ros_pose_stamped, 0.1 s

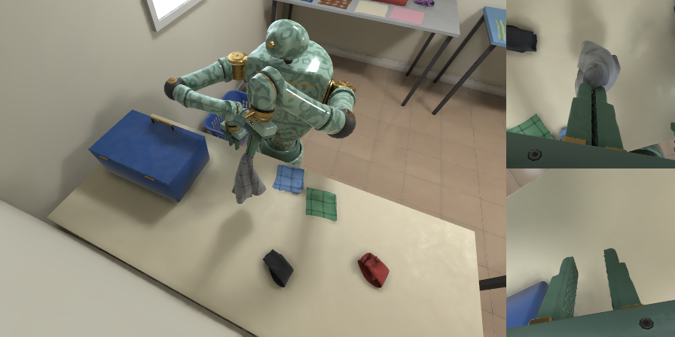R 389 -124 120, 1 0 -100, 26 97 0, 28. L 587 54 396, 32 -7 -94, -51 -85 -11, 2. Base. Camera 990 243 960, -51 -23 -83, -42 91 1
right_pose: {position: {x: 0.3889, y: -0.1241, z: 0.1195}, orientation: {x: 0.129, y: 0.992, z: -0.001, w: 0.004}}
right_gripper: {position: 0.0276}
left_pose: {position: {x: 0.5874, y: 0.0544, z: 0.3961}, orientation: {x: -0.949, y: 0.269, z: -0.166, w: 0.012}}
left_gripper: {position: 0.0020}
base: {forward: 0.0000, left: 0.0000, turn_left: 0.000}

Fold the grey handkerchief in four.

left_pose: {position: {x: 0.5875, y: 0.0542, z: 0.3956}, orientation: {x: -0.949, y: 0.269, z: -0.166, w: 0.013}}
left_gripper: {position: 0.0000}
